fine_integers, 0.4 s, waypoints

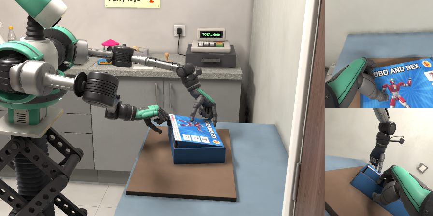R 492 68 78, 61 14 -78, 76 19 62, 18, tips 15 22 125, 16 65 124, 6 44 74, -10 40 66, -21 39 59. L 648 99 91, -14 -53 -84, -92 -24 31, 56, tips 12 1 125, 16 -97 126, 6 -43 74, -10 -40 66, -21 -39 60. Camera 561 -1397 654, -5 95 -32, 100 5 0
49246,6805,7789,16177,20748,7174,1808,1482,2150,12467,1571,6535,12432,630,4382,7437,-1013,3990,6608,-2143,3924,5918,64786,9851,9050,21078,-15020,2656,5600,1205,72,12496,1591,-9729,12563,607,-4326,7403,-1037,-4015,6579,-2131,-3936,5951

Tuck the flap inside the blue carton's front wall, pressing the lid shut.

47864,5798,8685,16407,21410,6567,3066,1487,2138,12466,1345,8959,12528,621,4306,7379,-1023,4120,6439,-2115,3922,5914,64860,9621,8171,21498,-15637,3229,4144,1504,-151,12573,1445,-9141,12700,608,-4331,7442,-950,-4028,6588,-2099,-3937,5954
